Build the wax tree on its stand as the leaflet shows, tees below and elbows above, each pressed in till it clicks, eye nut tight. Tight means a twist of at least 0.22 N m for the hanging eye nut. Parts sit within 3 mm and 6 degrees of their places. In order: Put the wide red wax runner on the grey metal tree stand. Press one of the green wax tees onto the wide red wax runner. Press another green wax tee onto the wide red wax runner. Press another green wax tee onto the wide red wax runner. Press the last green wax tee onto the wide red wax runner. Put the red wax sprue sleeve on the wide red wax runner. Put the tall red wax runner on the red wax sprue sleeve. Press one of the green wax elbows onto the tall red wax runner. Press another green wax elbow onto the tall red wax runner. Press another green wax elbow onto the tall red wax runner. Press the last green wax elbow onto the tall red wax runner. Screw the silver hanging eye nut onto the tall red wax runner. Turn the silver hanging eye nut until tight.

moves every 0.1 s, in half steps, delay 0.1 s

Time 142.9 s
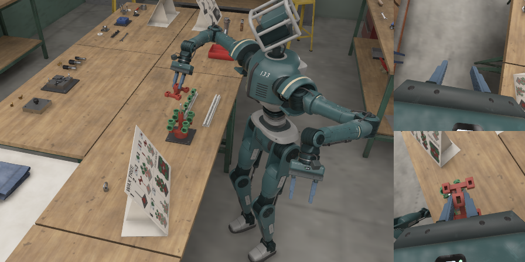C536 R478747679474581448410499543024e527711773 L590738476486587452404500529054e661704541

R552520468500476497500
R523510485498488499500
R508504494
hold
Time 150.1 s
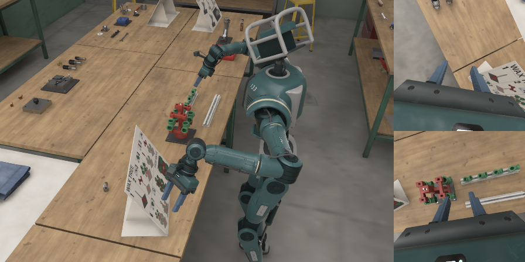C536 R502749696455588512525500597044e575718745 L478738469460587470440500580054e574704480

hold
hold
hold
hold
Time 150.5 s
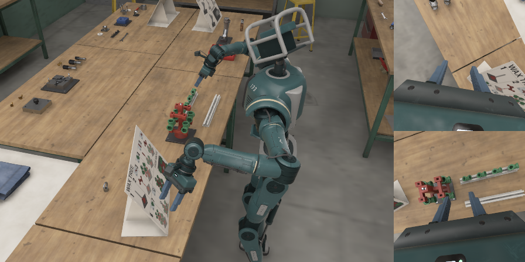C536 R502749697455588512526500597044e576718744 L477738470460587470441500580054e573704480

R491522508500500500525
R480548518
R469578529
R459602534
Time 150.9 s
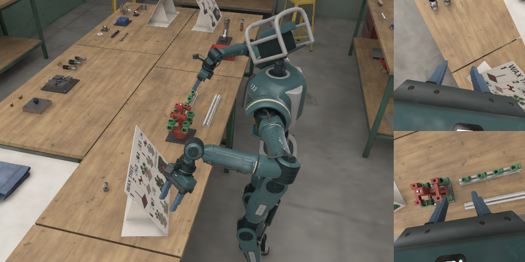C536 R500754699455588512526500597055e577720744 L477738470460587471441500581054e573704480

R455612539
R454614540499500502500
R454614540
R455608536e482532488
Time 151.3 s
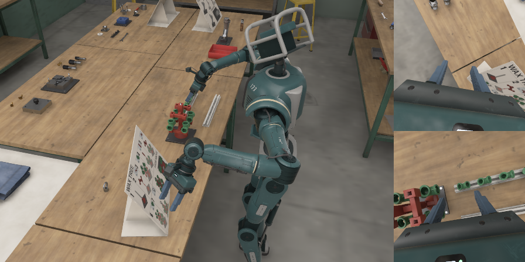C536 R489781708455589512526500597069e577727743 L477738470460587471441500581054e573704480

R463586529
R475560521
R487532510
hold
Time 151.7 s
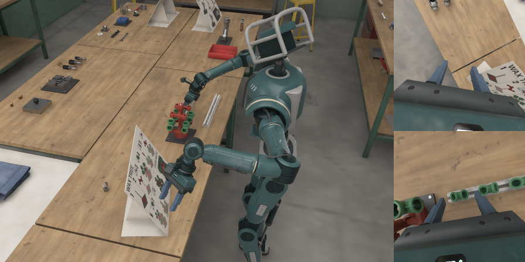C536 R483798714455589512525500597069e573733741 L477738470460587471441500581054e573704480

hold
hold
hold
R497512497
R491526495500500503500
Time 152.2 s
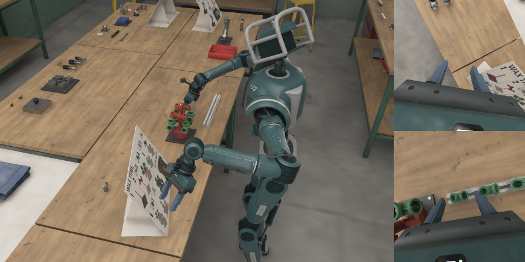C536 R482798714455588512525500597069e573734740 L477738470460587470441500581054e573704480

R488538495500498503500
R488544498
R492542501
R493532502
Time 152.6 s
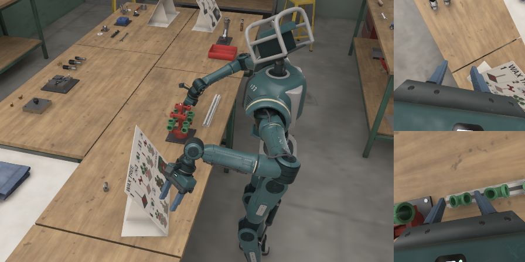C536 R480807713454588512524500597069e571738738 L477738470460587470441500581054e573704480

R497516500
R500506500
hold
hold
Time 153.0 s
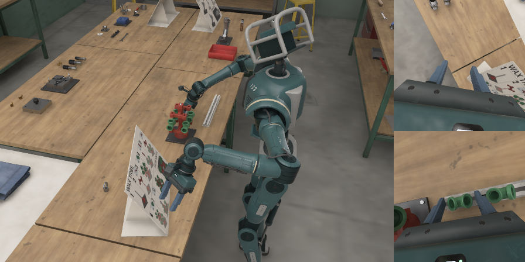C536 R479811713454588512524500597069e570740737 L477738470460587470441500581054e573704480

hold
R500500500499500502460
R500500500500500500460
R500500500500500500460
R500498500500500500460
R500498500500500500490
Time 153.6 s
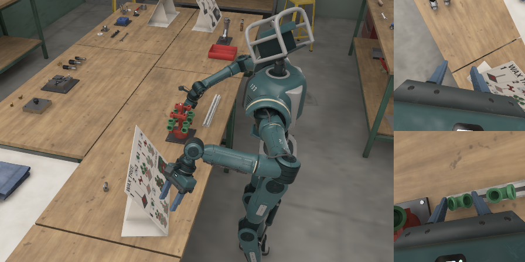C536 R479811713453588511524500597056e570740737 L477738470460587470441500581054e573704480

R499500502500500500490
R500488500500500500490
R500464500
R498432496
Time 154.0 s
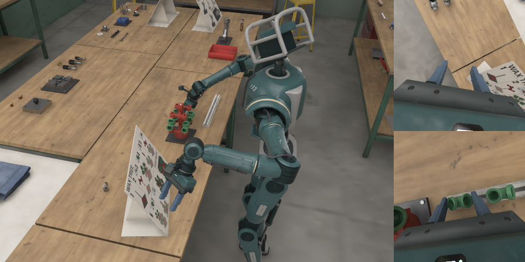C536 R479809713453588511524500597055e570739738 L477738470460587470441500581054e573704480

R497402487e499458514
R494384479e491458511
R488382470e482468503
R481386456e464472494
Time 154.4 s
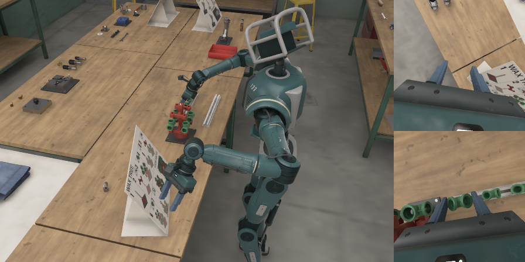C536 R479790711453587512525500597055e570732740 L477738470460587470441500581054e573704480

R476394441
R471410425
R467430408
R468458394
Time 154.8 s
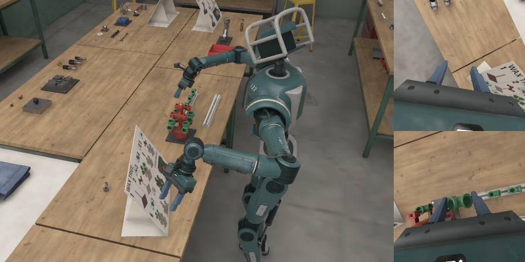C536 R474767699453588511525501597055e559727737 L477738470460587470441500580054e573705480

R476488384500502500500
R486508385
R494518394
R499518422
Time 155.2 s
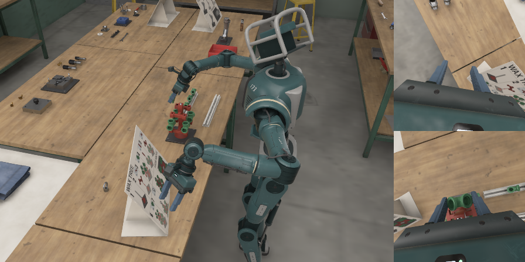C536 R468762674454588512526500597055e542728724 L477738470460587470441500580054e573705480

R501512457
R501506486
hold
hold
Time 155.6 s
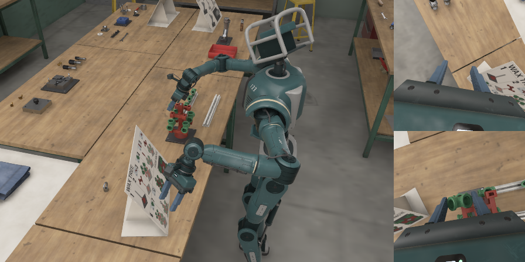C536 R468765663453588512526500597055e536730717 L477738470460587470441500581054e573705480

hold
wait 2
R500508500501498498500
R500516500
R501516498502498501500
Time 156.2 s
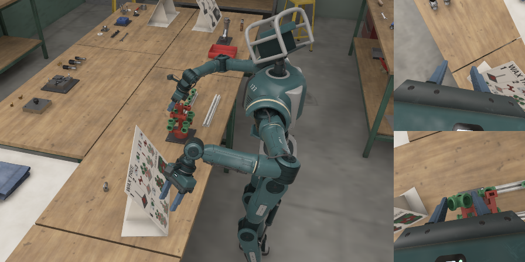C536 R468766663454588512525500597055e536730717 L477738470460587471441500581054e573705480

R500510500
R500508500500500500500
R500510500
R500510500
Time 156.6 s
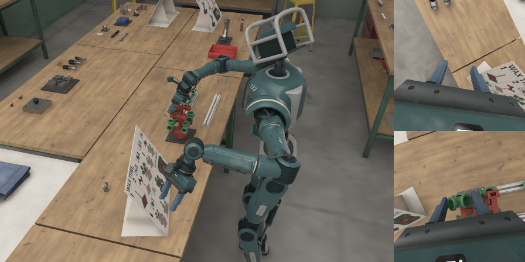C536 R468769663453588512524500597055e537731717 L477738470460587470441500581054e573705480

R500510500
hold
hold
hold
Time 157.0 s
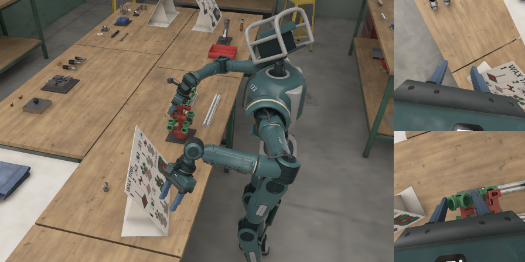C536 R468770663453588512524500597055e537732717 L477738470460587470441500581054e573705480

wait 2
R500504500501500498500
R498510499504500495500
R500516497
R501520498500500497500
R501522498
